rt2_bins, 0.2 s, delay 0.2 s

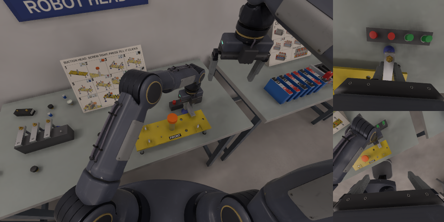R 407 -183 1286, 0 0 -100, 0 -100 0, 110. L 553 -103 947, 0 0 -100, 35 -94 0, 25. Base. Head 1 54. Camera 47 0 1595, 59 2 -81, 3 -100 0

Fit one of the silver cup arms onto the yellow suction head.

0 128 128 128 128 128 128 0 128 128 127 128 128 128 255 128 128 128 128 128
